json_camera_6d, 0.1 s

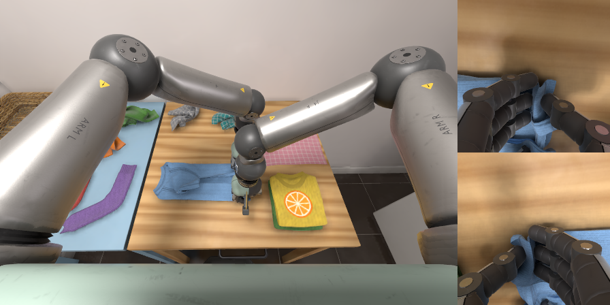R 55 149 662, 1 51 86, -100 0 1, 6, tips 0 -17 146, 23 4 147, 0 7 147, -23 5 147. L 55 55 729, 0 66 76, 100 0 0, 6, tips 0 16 145, 23 -5 147, 0 -8 146, -23 -8 147. Base. Head 0 54. Camera 1447, 0 -58 -81
{"right": {"position": [0.055, 0.149, 0.662], "rotation": [-0.010, 0.862, -0.506, -1.000, -0.004, 0.012], "gripper": 0.006, "thumb": [0.000, -0.017, 0.146], "index": [0.023, 0.004, 0.147], "middle": [0.000, 0.007, 0.147], "ring": [-0.023, 0.005, 0.147]}, "left": {"position": [0.055, 0.055, 0.729], "rotation": [-0.002, -0.755, 0.656, 1.000, -0.004, -0.002], "gripper": 0.006, "thumb": [0.000, 0.016, 0.145], "index": [0.023, -0.005, 0.147], "middle": [0.000, -0.008, 0.146], "ring": [-0.023, -0.008, 0.147]}, "base": [0.000, 0.000, 0.000], "head": [0.001, 0.950]}

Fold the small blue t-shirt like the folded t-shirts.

{"right": {"position": [0.053, 0.151, 0.664], "rotation": [-0.010, 0.862, -0.508, -1.000, -0.007, 0.008], "gripper": 0.000, "thumb": [0.000, -0.016, 0.145], "index": [0.023, 0.000, 0.146], "middle": [0.000, 0.002, 0.147], "ring": [-0.023, 0.001, 0.147]}, "left": {"position": [0.053, 0.057, 0.731], "rotation": [-0.003, -0.753, 0.658, 1.000, 0.000, 0.004], "gripper": 0.000, "thumb": [0.000, 0.017, 0.144], "index": [0.023, -0.001, 0.147], "middle": [0.000, -0.004, 0.146], "ring": [-0.023, -0.003, 0.147]}, "base": [0.000, 0.000, 0.000], "head": [0.003, 0.950]}
